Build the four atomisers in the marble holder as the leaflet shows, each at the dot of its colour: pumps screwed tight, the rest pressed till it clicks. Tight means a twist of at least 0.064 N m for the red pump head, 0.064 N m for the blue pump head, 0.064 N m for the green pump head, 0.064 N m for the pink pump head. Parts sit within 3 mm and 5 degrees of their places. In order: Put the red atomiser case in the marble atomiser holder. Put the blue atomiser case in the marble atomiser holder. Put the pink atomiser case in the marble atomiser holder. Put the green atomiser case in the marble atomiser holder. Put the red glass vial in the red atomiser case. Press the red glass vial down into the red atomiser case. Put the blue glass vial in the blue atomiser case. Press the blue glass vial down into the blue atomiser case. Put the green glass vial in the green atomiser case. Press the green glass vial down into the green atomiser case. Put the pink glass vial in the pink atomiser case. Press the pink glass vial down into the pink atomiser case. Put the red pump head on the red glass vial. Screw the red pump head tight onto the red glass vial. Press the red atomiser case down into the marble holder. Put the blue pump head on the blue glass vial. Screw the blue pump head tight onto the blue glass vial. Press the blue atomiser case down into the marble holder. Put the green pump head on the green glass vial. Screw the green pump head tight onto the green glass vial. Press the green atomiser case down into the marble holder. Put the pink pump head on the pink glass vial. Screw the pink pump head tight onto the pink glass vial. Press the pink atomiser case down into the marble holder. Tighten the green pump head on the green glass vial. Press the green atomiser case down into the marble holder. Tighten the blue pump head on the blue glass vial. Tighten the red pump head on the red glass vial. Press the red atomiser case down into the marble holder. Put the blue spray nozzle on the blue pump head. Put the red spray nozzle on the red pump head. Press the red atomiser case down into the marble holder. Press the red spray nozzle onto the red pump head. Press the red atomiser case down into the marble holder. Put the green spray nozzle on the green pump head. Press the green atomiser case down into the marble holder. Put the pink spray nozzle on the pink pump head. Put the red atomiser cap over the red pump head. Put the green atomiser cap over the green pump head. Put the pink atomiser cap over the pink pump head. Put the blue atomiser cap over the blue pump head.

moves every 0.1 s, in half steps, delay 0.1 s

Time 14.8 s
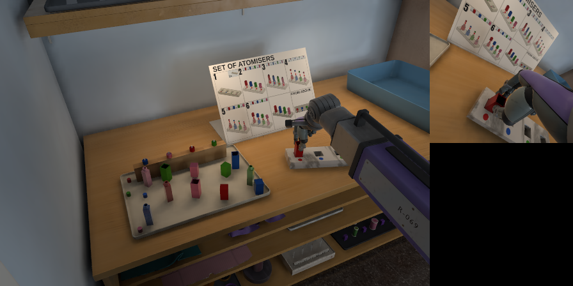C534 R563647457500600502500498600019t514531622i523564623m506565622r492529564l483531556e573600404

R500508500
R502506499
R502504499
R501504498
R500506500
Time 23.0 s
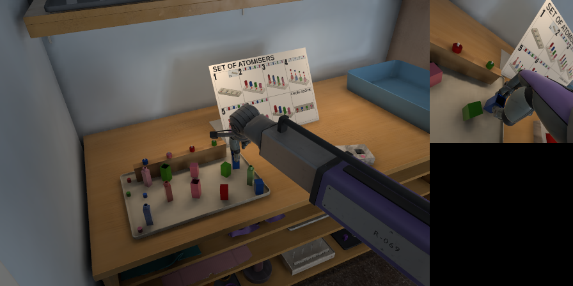C534 R509651452500600500495500600019t514529622i524562623m506563623r491530572l484531563e528602404

hold
R500496500r500499496l500500497
R502480501r500499496l500500498
R504458499
R516430501t504525490r500500496l500500498
R531412501500502500500
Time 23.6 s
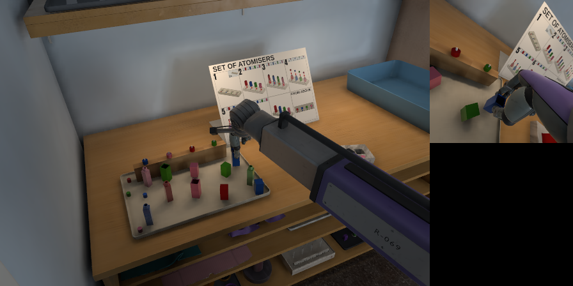C534 R509646452500600500495500600019t514529622i524562623m506563623r492528568l483530558e529599404

R555408504
R574416505t503525490r500500497
R590432506
R600446507
R607462506500502500500
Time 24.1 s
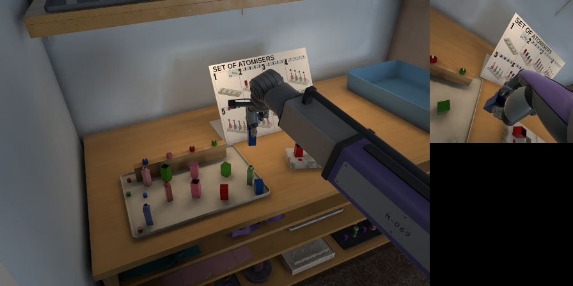C534 R523628454500600500496500600019t515529622i524562623m506563623r492528565l483531556e540583405

R610474507
R612486508
R612498508
R615510507
R613518506500502500500
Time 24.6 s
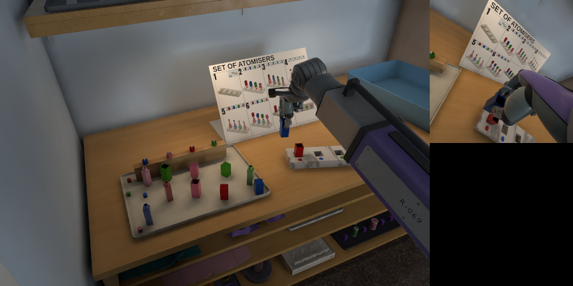C534 R551623456500600500497500600019t515529622i524562623m506563623r492528565l483531556e562579405

R608530507
R602542507
R590556506
R574566505
R547562503501502498500
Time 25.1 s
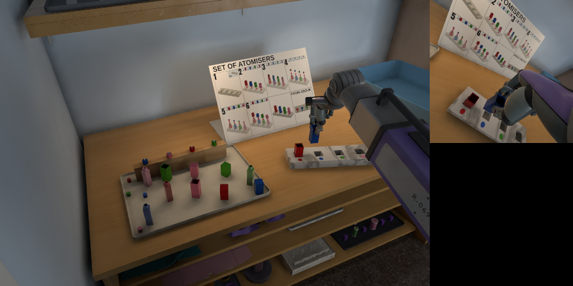C534 R576633458499600500497500600019t515529622i524562623m506563623r492528565l483531556e583586406

R527552502
R509528498
R502510499
hold
hold
hold
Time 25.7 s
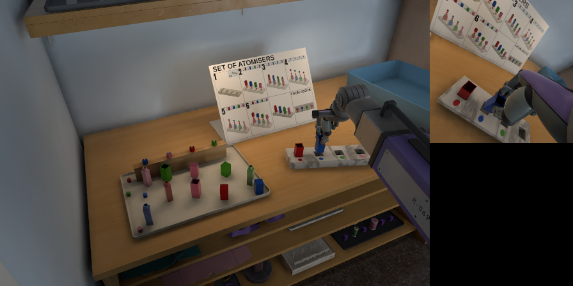C534 R581642459500600500498500600019t515529622i524562623m506563623r492528565l483531556e588595406

hold
hold
R499498498
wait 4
R502502499499502502500
R502504499499506502500
R502506499
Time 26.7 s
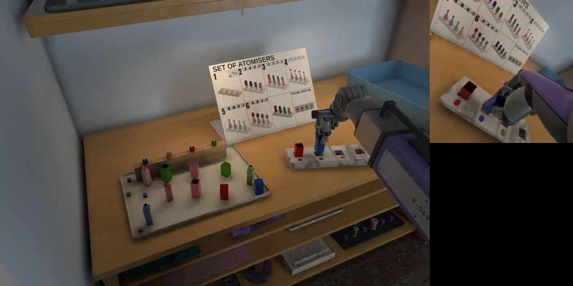C534 R580642458500600500498500600019t515529622i524562623m506563623r492528565l483531556e588595406

R500508500
R500512500
R501512498
R501512498
R501510498
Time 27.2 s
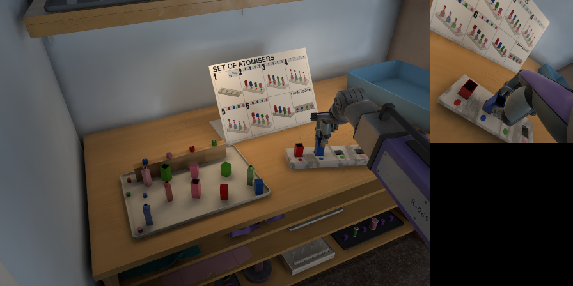C534 R581644458499600500501500600019t515529622i524562623m506563623r492528565l483531556e588597406

R500510500
R500510500
R500512500
R501512498
R501510498
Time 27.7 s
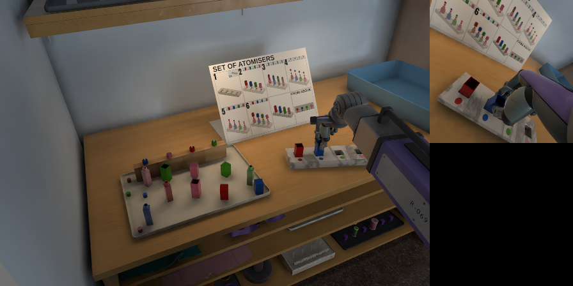C534 R580648458499600500501500600019t515529622i524562623m506563623r492528565l483531556e588600406

R501506498
R500504500t502524491m500488494
R500504500
R500506500
R500508500
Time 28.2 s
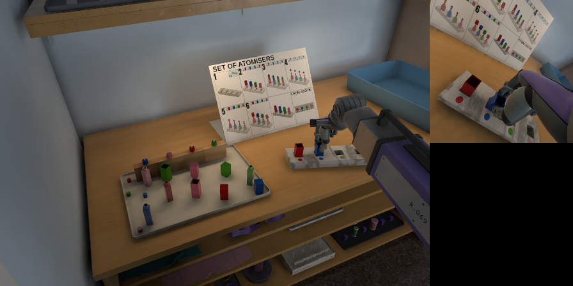C534 R580649458499600500501500600018t515529622i524562623m507563622r492528565l483531556e588601406

hold
R502510501
R502512501
R500514500
R500516500
R499500502
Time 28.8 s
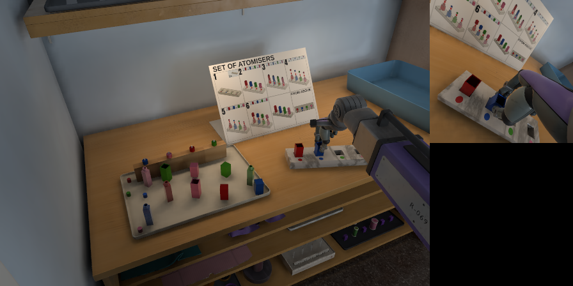C534 R581649458499600500501500600018t514529622i524562623m507563622r492528565l483531556e588601406

R500498500
hold
Rt504525490
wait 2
Rt504524491i498487496m499489495
Rt502512497i499494499m499495498r500500499
Rt500499500i500501500m500501500r500500501
Rr499500500
Rt500499500r500500499
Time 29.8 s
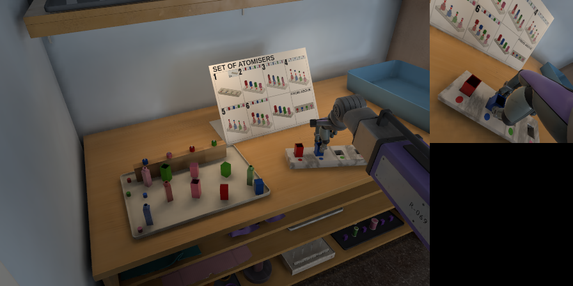C534 R581650458499600500501500600022t514527622i524563623m507565622r492528565l483531556e588601406

Ri500501500m500501500r500500499
Rt500499500i500502500m500502500
Rt500496500i500506500m500505500r500500501l500500501
Rt501493499i500510500m500508500r500501506l500500506
Rt501495499i500508499m500506500l500499507
Rt501498500i500504500l500501509
Rm499501501r500501503l500501505
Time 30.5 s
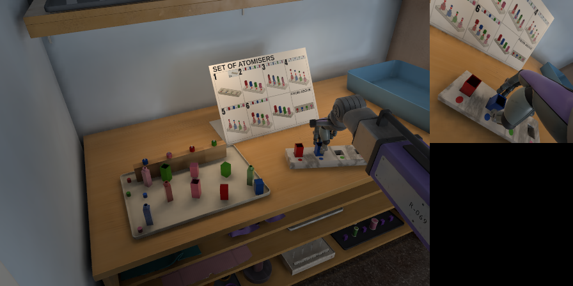C534 R580650458499600500501500600036t515521622i524572623m507572622r492529570l483530561e588601406

Rt500501500r500501503
R501486498r500501503l500501502
R501466498r499501503l500501502
R485448494r499501503l500501502
R459440484500502500500l500501502
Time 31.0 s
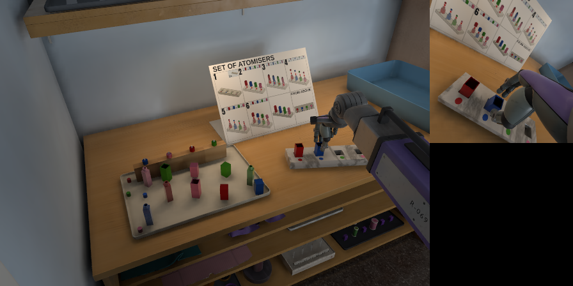C534 R580646458499600500501500600036t515522622i524573623m506573623r491531576l482532567e588599406

R426448474500504500500l500501502
R406464466500506500500r500500501l500501502
R394480463500506500500
R393490460500506500500
R393496460500506500500l500500501
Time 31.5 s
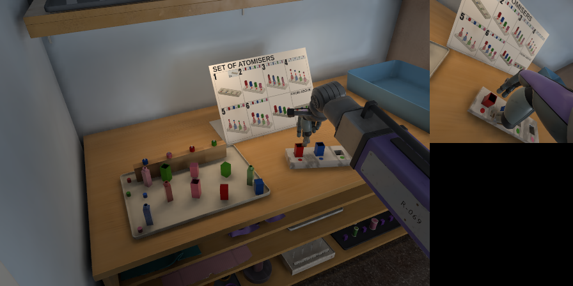C534 R561637451500600500505500600036t515522622i524573623m506573623r491531578l482533569e573591400

R390498462500506500500
R390498462500506500500
R390500462499506502500
R393500460499506502500
R393500460500506500500
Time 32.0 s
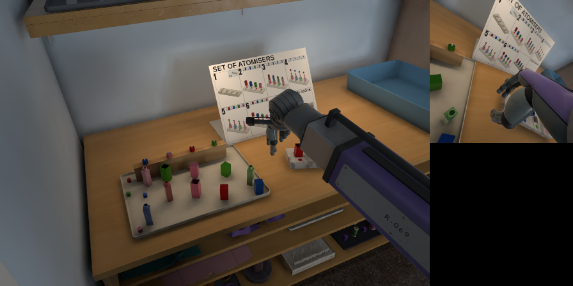C534 R534636441500600501510499599036t515522622i524573623m506573623r491531578l482533570e550591392

R391498460498506499500
R392498462498506499500
R392498462499506502500
R391500460499506502500
R393502460499506502500
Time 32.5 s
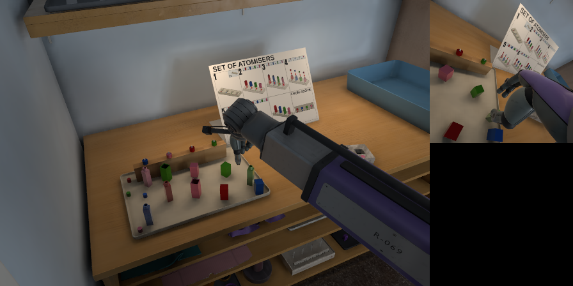C534 R508636432500600501516499599036t515522622i524573623m506573623r491531578l482533570e526590385

R394506463500506500500
R396512463
R400520464500504500500
R421526471499504502500
R445530480499504502500
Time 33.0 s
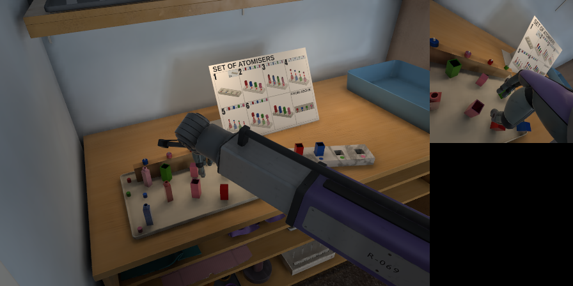C534 R485639423501600501520499598036t515522622i524573623m506573623r491531578l482533570e502592379

R472524488
hold
hold
hold
hold
hold
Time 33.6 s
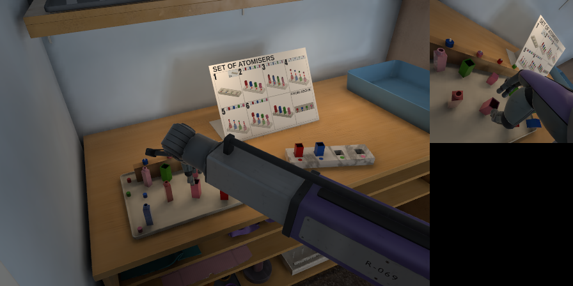C534 R477644420500600501522499598036t515522622i524573623m506573623r491531578l482533570e495596377

R504498501
hold
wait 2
R502510501
R502520499498502499500
R502528499
